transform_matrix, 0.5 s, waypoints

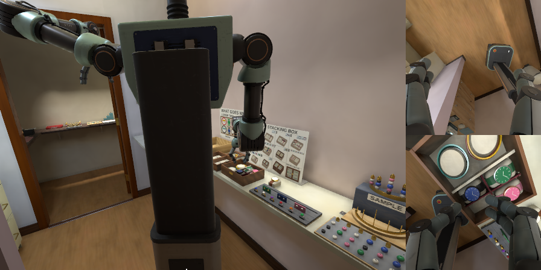R 442 -249 119, 1 -3 -100, 3 -100 3, 37, tips 0 -28 145, 12 27 146, -12 27 147. L 385 489 612, 0 0 -100, 0 -100 0, 126, tips 0 75 145, 12 -74 147, -12 -74 147. Base. Camera -601 -89 569, 96 5 -26, 4 -100 -5
right matrix: 1.000 0.028 0.005 0.442 0.029 -0.999 -0.028 -0.249 0.004 0.028 -1.000 0.119; gripper: 0.037; thumb: 0.000 -0.028 0.145; index: 0.012 0.027 0.146; middle: -0.012 0.027 0.147
left matrix: 1.000 0.000 -0.001 0.385 0.000 -1.000 -0.001 0.489 -0.001 0.001 -1.000 0.612; gripper: 0.126; thumb: 0.000 0.075 0.145; index: 0.012 -0.074 0.147; middle: -0.012 -0.074 0.147
base: 0.000 0.000 0.000

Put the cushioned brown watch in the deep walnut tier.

right matrix: 1.000 0.028 0.002 0.440 0.028 -0.999 -0.028 -0.249 0.001 0.028 -1.000 0.119; thumb: 0.000 -0.028 0.146; index: 0.012 0.025 0.146
left matrix: 1.000 0.000 0.000 0.383 0.000 -1.000 0.000 0.487 0.000 0.000 -1.000 0.612
base: 0.008 0.006 0.002
